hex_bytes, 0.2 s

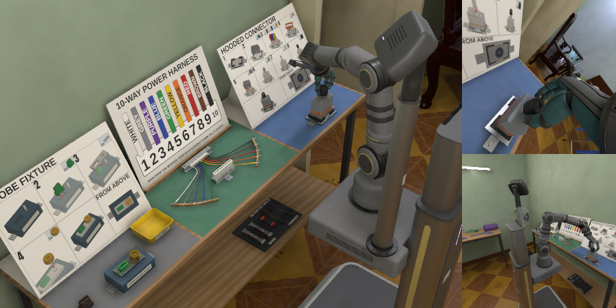R 285 1256 1847, 0 100 -1, 63 1 78, 38, tips 13 14 105, 18 65 106, 3 64 106. Base. Camera 1372, -1 64 77, 100 2 0

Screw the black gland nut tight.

7FB7F18048047EB372863800800800800800800800800800800800800
